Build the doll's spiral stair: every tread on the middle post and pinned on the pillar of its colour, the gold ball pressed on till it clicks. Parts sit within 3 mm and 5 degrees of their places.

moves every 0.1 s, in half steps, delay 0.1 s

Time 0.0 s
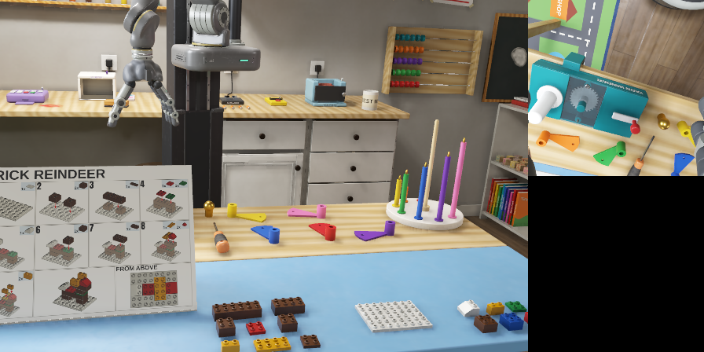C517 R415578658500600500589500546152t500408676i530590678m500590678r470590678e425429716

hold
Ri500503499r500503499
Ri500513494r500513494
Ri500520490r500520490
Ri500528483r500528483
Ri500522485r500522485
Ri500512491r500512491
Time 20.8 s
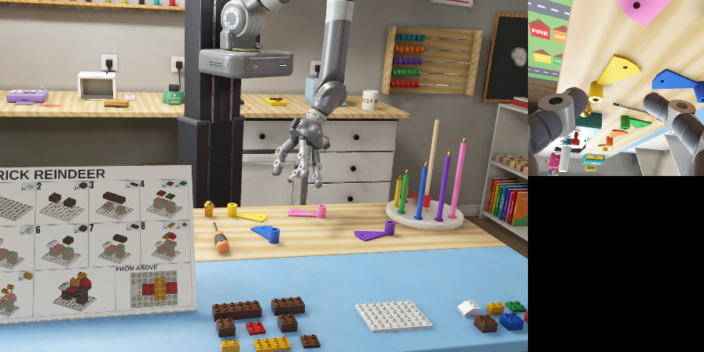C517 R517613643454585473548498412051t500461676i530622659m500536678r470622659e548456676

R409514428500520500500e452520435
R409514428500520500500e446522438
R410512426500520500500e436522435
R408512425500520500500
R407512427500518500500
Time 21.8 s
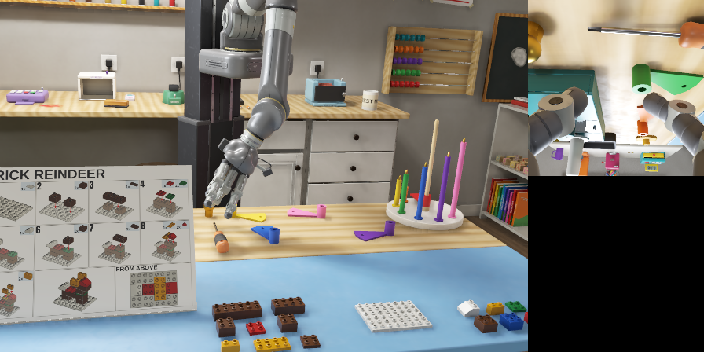C517 R466620603446584493513500401051t500461676i530622659m500536678r470622659e506469644

R402508434498516499500
R401508436500516500500
R401508437499516502500e421542481
R399508441497514501500e426546485
R398508445498512499500e424550489
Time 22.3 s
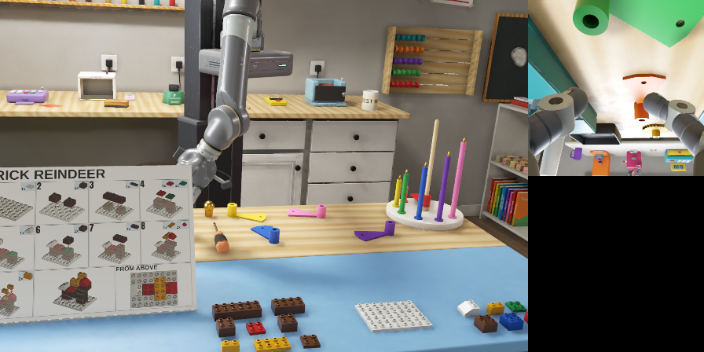C517 R438622586446584502497500400051t500461676i530622659m500536678r470622659e482480637

R394510448500512500500e426556494
R396512453500512500500e424560500
R407516464497510501500e421558505
R422516475497506501500e438550508
R446516488e468538504
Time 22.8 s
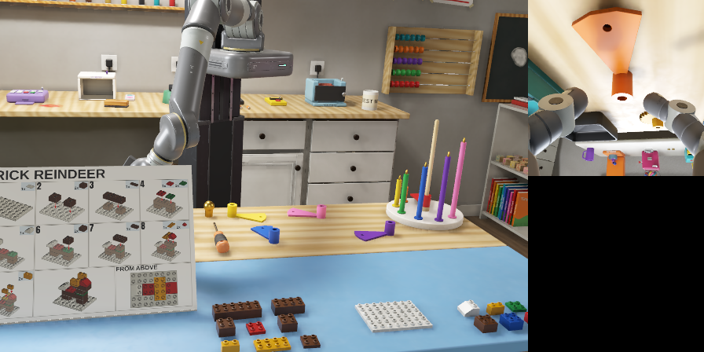C517 R412626575446584508486501401051t500461676i530622659m500536678r470622659e461497637

R474516495
R490510498497500501500
hold
R500500500500500500500
hold
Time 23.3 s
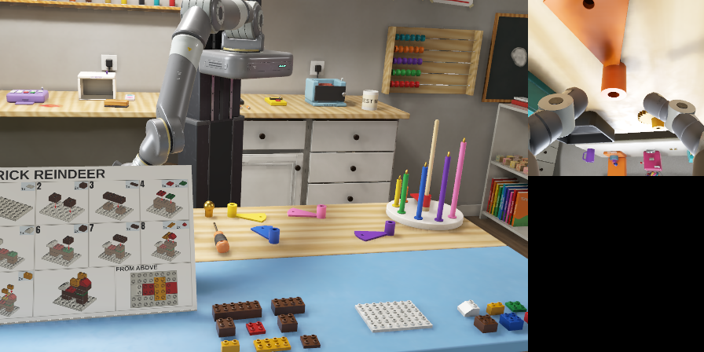C517 R408628574446584508486500401051t500461676i530622659m500536678r470622659e460500638

hold
R495510502t500504500i500502498m500496500r500502498e487506501
R488520503t500505500m500495500e479518504
R483526504t500505500m500495500e481526505
R484526502t500505500m500495500r500503497
R490520502t500505500m500495500
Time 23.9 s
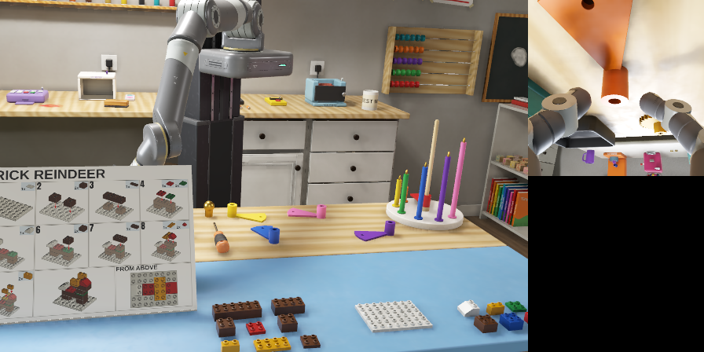C517 R405632575446584508486500401042t500466676i530621660m500531678r470621660e456506639

R493510501t500505500m500495500
R496504500t500505500m500495500
Rt500505500m500495500
Rt500505500m500495500
Rt500505500m500495500
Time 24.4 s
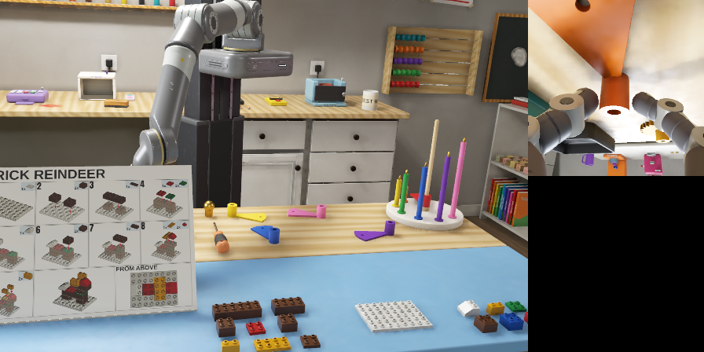C517 R404635575446584508486500401029t500472676i530621660m500525678r470621660e455507639

Rt500505500m500495500
Rt500501500m500499500
Rt500507498i500501499m500489496r500502498
Rt500514494i500498502m500478490r500498501
Rt500519492i500494505m500471487r500494504
Ri500492506m500473488r500493505
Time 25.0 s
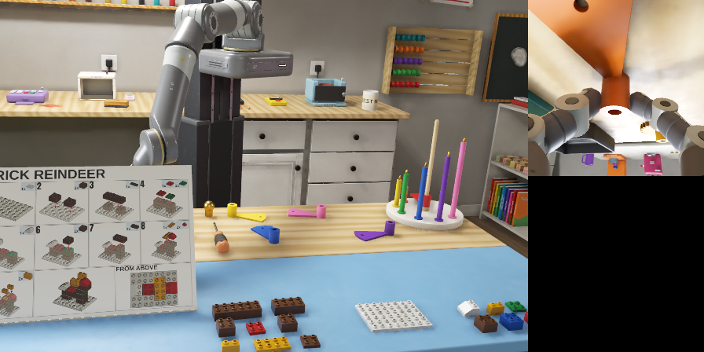C517 R404635575446584508486500401021t500476676i530620661m500520678r470619662e455507639

R500498500t500518493i500492506m500472488r500495503
R506490502i500493505r500499501
R515478506i500493504r500501499
R538468514
R561460520500498500500i500495503r500501499
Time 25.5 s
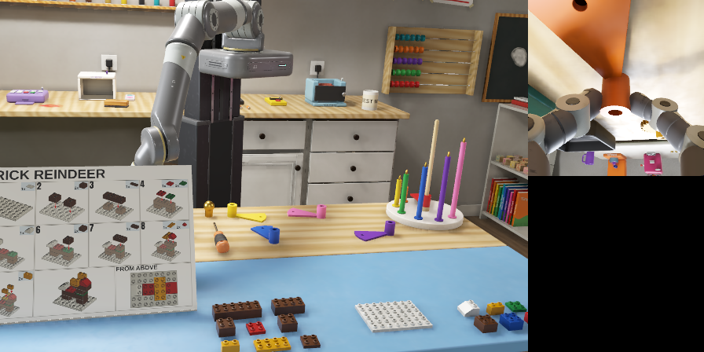C517 R406632576446584507486500401020t500477675i530607670m500520677r470607671e457501638

R585456526i500493504r500497502
R597452533500498500500i500493504r500495503
R603454534500496500500e563424501
R606456533503494499500e564434504
R608460533503494499500i500498501r500498501e564440508
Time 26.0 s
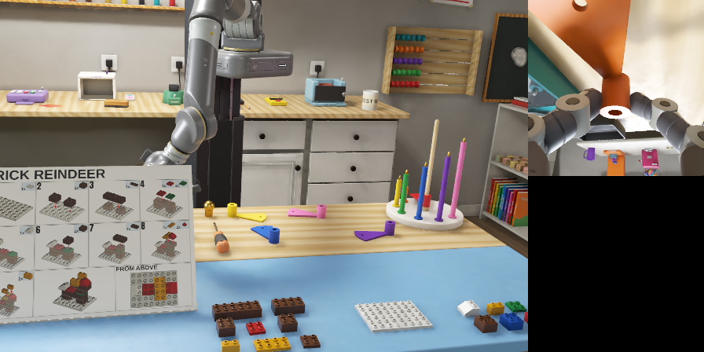C517 R431619584446584504490499400020t500477675i530599675m500520677r470603673e472479639

R608462532502494501500
R608462532502492501500
R611460531503490499500i500499500r500498501
R609462530503490499500
R609462530502490501500i500498500r500498501
